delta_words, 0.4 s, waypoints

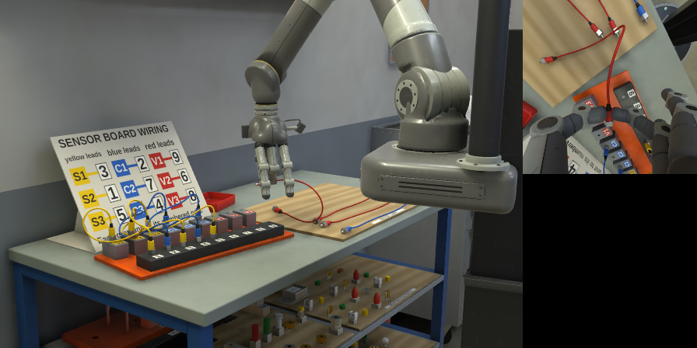R 20 368 1701, 3 100 1, 25 0 -97, 6, tips 0 -17 157, 30 95 176, 0 12 160, -30 95 176. Base. Camera 506, 0 20 98, 100 -1 0

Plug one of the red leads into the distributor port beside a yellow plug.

R left 6 down 49 near 41 tipaway 7 ccw 24 tipright 15 close 6t500508496i500500500m500486492r500501500 B500500500
